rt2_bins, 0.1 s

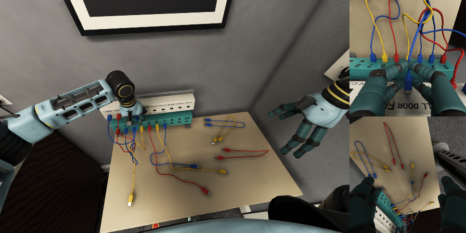R 283 -369 1120, 6 17 -98, -93 36 1, 112, tips 19 -66 131, 19 66 131, -19 66 131, -19 -66 131. L 519 94 977, 14 -1 -99, 1 100 -1, 0, tips 18 5 131, 19 -5 132, -19 -11 130, -19 14 130. Base. Camera 128 -14 1449, 62 -11 -77, -17 -99 0

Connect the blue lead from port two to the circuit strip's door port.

0 128 128 128 128 128 128 0 128 128 128 128 128 128 128 128 128 128 128 128 128 128 128 128 128 128 255 128 128 128 128 128 128 128 128 128 128 128 128 128 128 128
